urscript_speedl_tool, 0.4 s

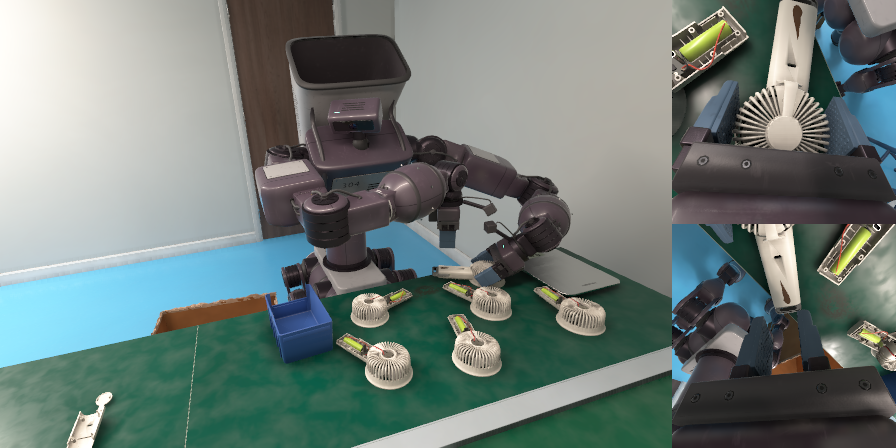R 263 411 900, 1 100 1, -25 1 -97, 28. L 348 497 878, -76 63 18, 23 0 97, 82. Camera 522, -3 36 93, 100 7 0

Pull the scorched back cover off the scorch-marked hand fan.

speedl(in_tool([0.007, 0.001, 0.006, -0.01, 0.02, 0.00]), a=5) # right
rq_move(255) # right
speedl(in_tool([0.023, -0.008, -0.035, 0.01, -0.02, 0.00]), a=5) # left
rq_move(59) # left
